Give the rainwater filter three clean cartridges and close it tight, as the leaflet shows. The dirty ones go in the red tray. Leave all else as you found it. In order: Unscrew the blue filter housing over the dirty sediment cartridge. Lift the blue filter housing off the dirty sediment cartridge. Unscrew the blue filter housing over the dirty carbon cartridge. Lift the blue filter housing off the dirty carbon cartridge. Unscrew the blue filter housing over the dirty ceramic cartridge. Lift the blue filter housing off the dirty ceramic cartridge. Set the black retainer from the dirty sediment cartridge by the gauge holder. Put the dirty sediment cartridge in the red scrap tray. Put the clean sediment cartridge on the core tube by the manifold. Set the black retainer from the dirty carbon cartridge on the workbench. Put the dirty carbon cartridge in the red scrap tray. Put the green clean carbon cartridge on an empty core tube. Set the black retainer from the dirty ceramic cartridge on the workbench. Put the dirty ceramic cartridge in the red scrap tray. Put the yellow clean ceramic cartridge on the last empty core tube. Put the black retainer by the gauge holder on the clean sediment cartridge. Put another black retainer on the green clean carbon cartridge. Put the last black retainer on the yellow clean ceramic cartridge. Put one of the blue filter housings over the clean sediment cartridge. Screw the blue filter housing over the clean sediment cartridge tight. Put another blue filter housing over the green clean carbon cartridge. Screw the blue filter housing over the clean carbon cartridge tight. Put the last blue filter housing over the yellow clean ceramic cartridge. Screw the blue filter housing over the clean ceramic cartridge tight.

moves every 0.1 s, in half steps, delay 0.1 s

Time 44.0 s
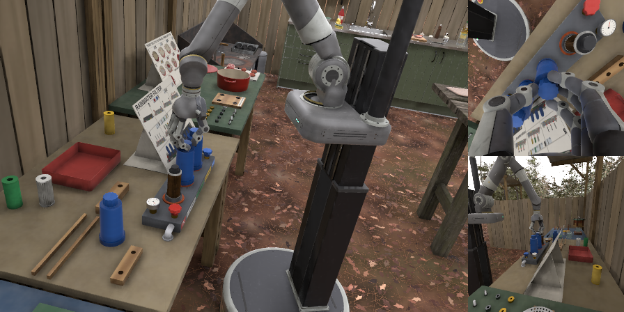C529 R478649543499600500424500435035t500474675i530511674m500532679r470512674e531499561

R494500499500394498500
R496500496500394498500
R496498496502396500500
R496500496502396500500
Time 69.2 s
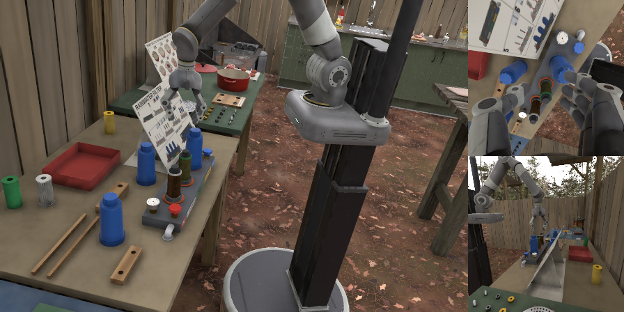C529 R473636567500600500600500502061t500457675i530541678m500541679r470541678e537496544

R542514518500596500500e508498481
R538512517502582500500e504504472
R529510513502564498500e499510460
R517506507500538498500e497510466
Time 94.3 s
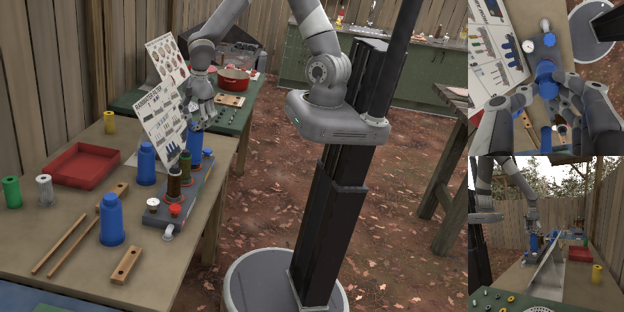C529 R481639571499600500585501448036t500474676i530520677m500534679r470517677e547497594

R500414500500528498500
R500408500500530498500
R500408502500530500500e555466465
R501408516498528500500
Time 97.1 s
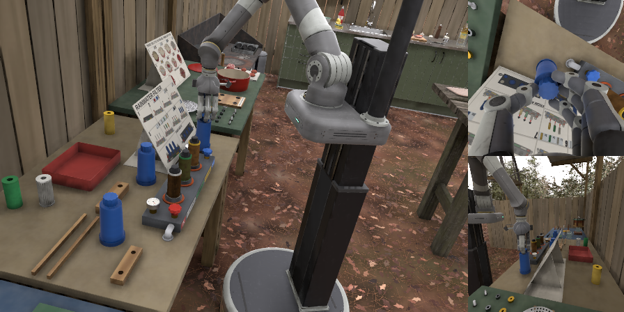C529 R487660627500600500521500402036t500474676i530519676m500533679r470517677e547512618

R500508500
hold
hold
R500502500500502500500t500506499m500490498
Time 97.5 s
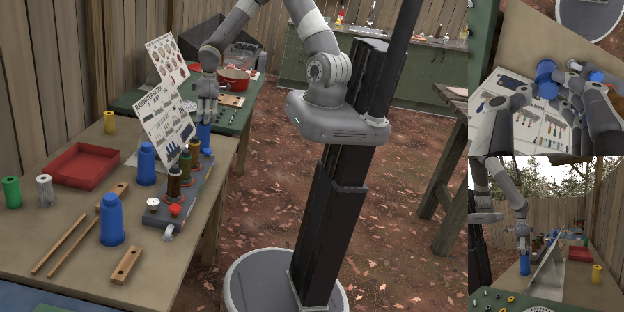C529 R487661627500600500521500402036t500474676i530519676m500533679r470517677e546513618

Rt500502499m500497499
Rt500499500i500501500m500501500r500501500
R502496498t500498500i500502500m500502500r500503500
R502470498t500497500i500504500m500503500r500504500
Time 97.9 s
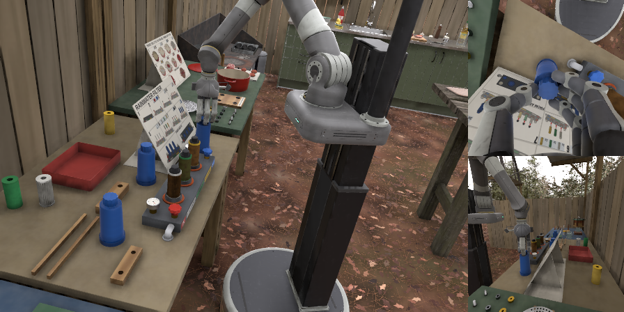C529 R487661627500600500520500402038t500473676i530519676m500534679r470517677e547513618

R500440498t500496500i500505500m500504500r500505500
R498422480500502500500t500488500i500515501m500511500r500517501
R494424458500506498500t500485499i500519501m500512499r500520501
R488452431500510498500i500516501m500507499r500518501
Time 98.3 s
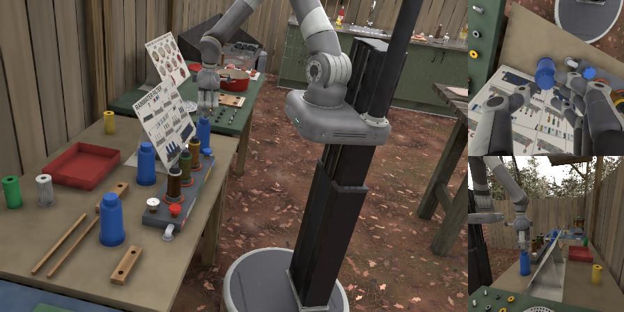C529 R487647624499600500519501402051t500466676i530528677m500541679r470527677e553503610

R486484409498510500500t500493500i500510501m500500499
R485500401498510500500t500497500m500496500
R487502401500510500500
R487504399500510500500
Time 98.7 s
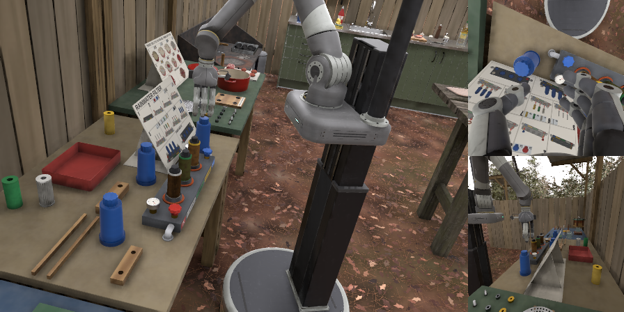C529 R484643604500600500511500401063t500457676i530541678m500543678r470541678e548499600

R485504397500508500500
R485504397498508500500
R485504399498510500500
R487506399500510500500
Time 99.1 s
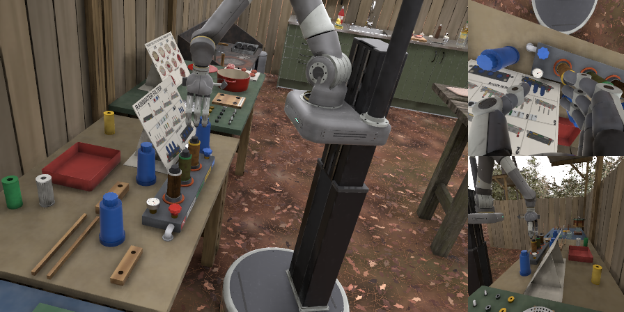C529 R480644579499600500503500400062t500456676i530541678m500542678r470541678e541498590

R487504399500508500500
R485504399498508500500
R485504401498510500500e469510465
R487504401500510500500
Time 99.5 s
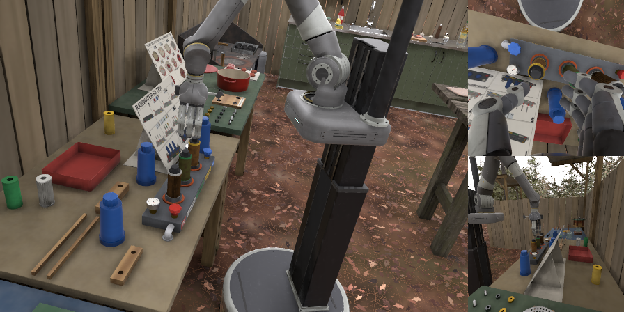C529 R477645558500600500496500400062t500456676i530541678m500542678r470541678e534499580

R485504401500510500500
R485504399498508500500
R487506399498508500500
R487504401498510500500
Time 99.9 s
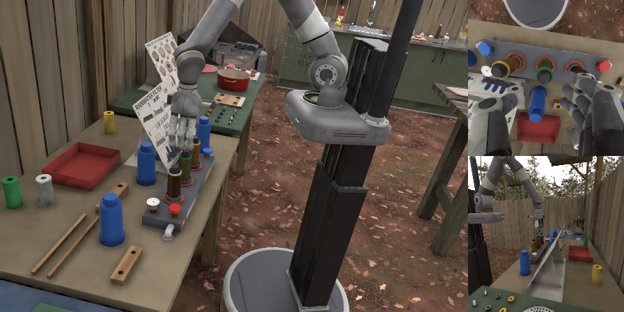C529 R474646536500600500489500401062t500456676i530541678m500542678r470541678e527502568

R486504405500510500500
R489504421500506500500
R493502442498504502500
R496500472
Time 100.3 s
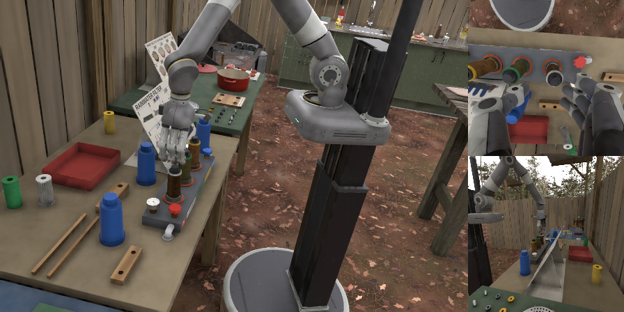C529 R472647516500600501482501402062t500456676i530541678m500542678r470541678e523505558

hold
hold
R500500500
hold
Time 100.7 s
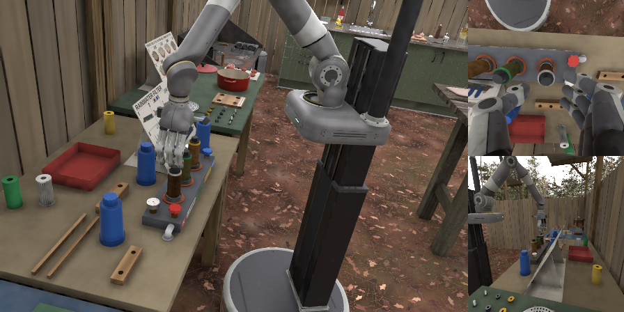C529 R471647514499600500482500402062t500456676i530541678m500542678r470541678e523506558

R500510500t500508500i500492500m500491500r500492500
R500528500t500502500i500499500m500499500r500499500
R500540500500500498500t500505500i500498500m500498500r500498500
R500540498t500505500i500495500m500495500r500495500
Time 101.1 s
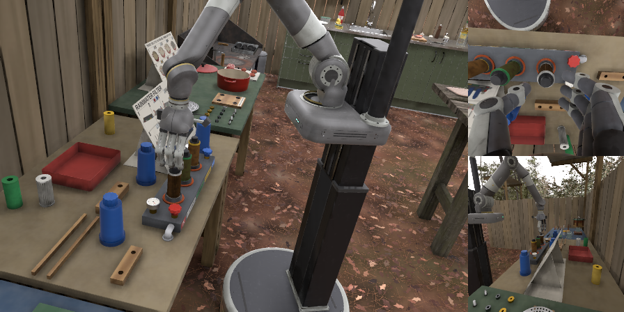C529 R471651514500600500482500402055t500460676i530538678m500538678r470538678e519509557

R500528500i500495500m500495500r500495500
R502512502t500505500i500495500m500495500r500495500
Rt500501500i500499500m500499500r500499500
Rt500505499i500498500m500497500r500498500
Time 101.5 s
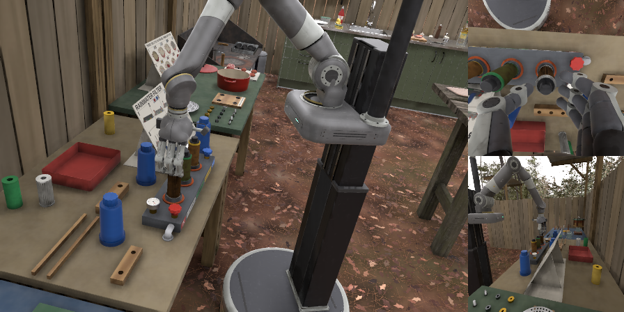C529 R471657514500600500482500402046t500465676i530533678m500534678r470533678e517511556

Rt500503500i500497500m500497500r500497500
Rt500511500i500489500m500488500r500489500
Rt500511500i500488500m500488500r500488500
Rt500512500i500488500m500487500r500488500
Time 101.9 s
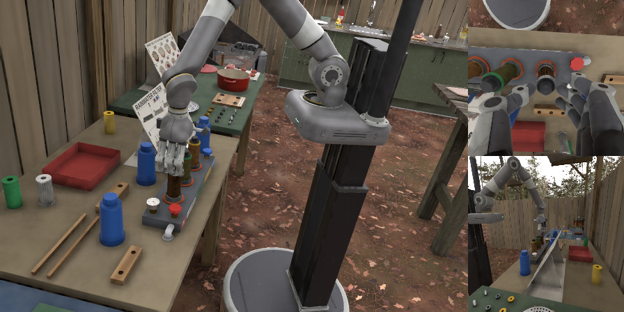C529 R471656514500600500482500402034t500470676i530528678m500528678r470528678e518511556

Rt500502500i500499500m500499500r500499500
Rt500504499i500498499m500498499r500499499
Rt500504498m500498498r500500499
R500486500t500505498i500497499m500496498r500497499
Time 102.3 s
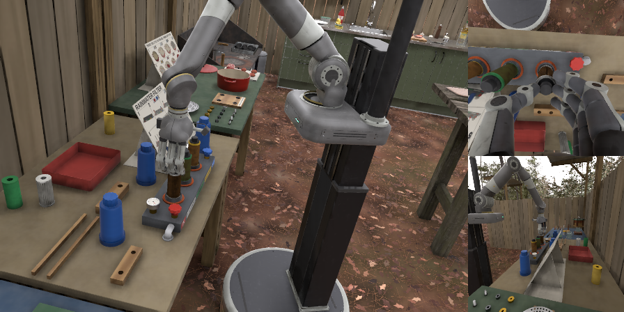C529 R471656514500600500482500402023t500476676i530521678m500522678r470522678e518511556

R500462500t500504499m500496499r500498500
R499440490
R500426472
R499444444
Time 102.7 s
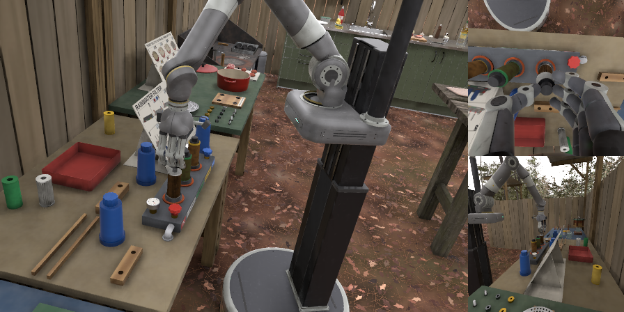C529 R471647513500600500482500402021t500478675i530519677m500523678r470520677e524505557

R499484420m500495499
R498524410
R498548412
R499558418
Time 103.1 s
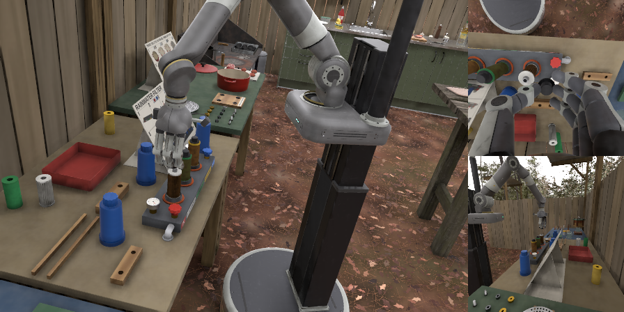C529 R471645495501600500482500402021t500478675i530519677m500522678r470519677e519510546

R499560420500500502500e465554445
R499560418
R499560418
R499558418
